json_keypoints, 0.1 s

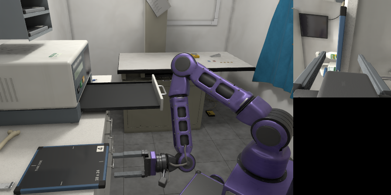R 412 323 1, 71 70 0, 0 0 -100, 79. Camera -18 691 539, 57 -70 -44, -77 -63 1
{"arm": {"points": [326.9, 238.5, 0.7, 412.2, 322.9, 50.0, 412.3, 322.6, -49.0]}}

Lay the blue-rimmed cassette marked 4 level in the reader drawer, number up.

{"arm": {"points": [342.6, 249.2, 3.7, 427.8, 333.8, 39.5, 427.8, 333.6, -32.5]}}
